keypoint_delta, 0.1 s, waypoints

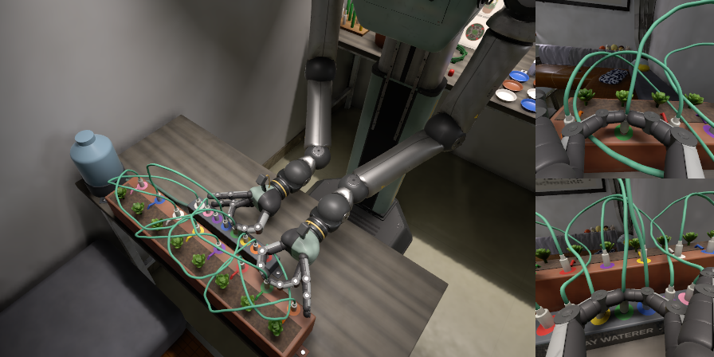R -88 781 499, -74 11 -67, -67 1 74, 0, tips 0 -10 129, 23 101 130, 0 6 131, -23 104 128. L -1 735 330, -68 12 -72, -73 0 69, 1, tips 0 12 129, 23 -103 129, 0 -6 132, -23 -103 128. Base. Camera 855, 0 76 64, 100 0 0

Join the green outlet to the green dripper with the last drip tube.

R503519505503508496497507503t500519485i500501499m500470472r500499501 L503513500505510499498510505t500496497i500500500m500507496r500500500 B500500500
